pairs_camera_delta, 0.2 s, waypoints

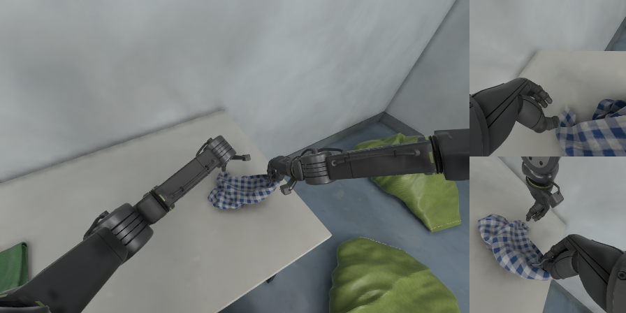R 124 72 670, -4 61 79, -50 -69 52, 0, tips 13 45 99, 19 49 106, 3 45 105, -11 41 102, -24 42 92. L -44 32 772, 0 67 74, 16 73 -66, 26, tips 13 -21 104, 17 -60 105, 4 -60 105, -11 -62 102, -23 -63 92. Base. Head 0 49. Camera 1459, 0 -66 -75

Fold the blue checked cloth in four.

R: position x=+0 y=+0 z=+0 thumb thumb_x=+1 thumb_y=+2 thumb_z=-1 index index_x=-2 index_y=-12 index_z=-4 middle middle_x=+1 middle_y=-3 middle_z=-1 ring ring_x=+0 ring_y=+0 ring_z=+0 little little_x=+0 little_y=+0 little_z=+0 | L: position x=+6 y=+10 z=+16 rotation rx=-0.1 ry=-2.7 rz=-3.0 grip=+4 thumb thumb_x=+0 thumb_y=+4 thumb_z=+0 index index_x=+0 index_y=-2 index_z=+1 middle middle_x=+0 middle_y=+0 middle_z=+0 ring ring_x=+0 ring_y=+0 ring_z=+0 little little_x=+0 little_y=+0 little_z=+0 | base forward=+0 left=+0 turn_left=+0.0
